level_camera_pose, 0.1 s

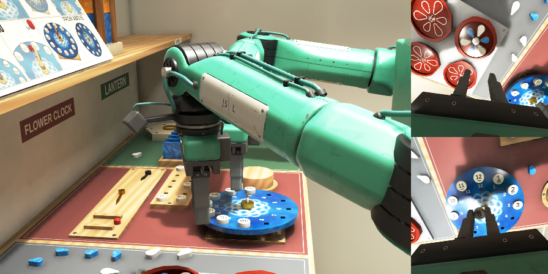R 52 339 903, 0 100 0, 16 0 99, 21. L -15 298 681, 0 100 0, -11 0 99, 36. Base. Camera 435, -1 26 96, 100 3 0
R513585476500600500516500599021 L496575420500600500489500599036 B500500500

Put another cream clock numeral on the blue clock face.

R520588466500600500516500599000
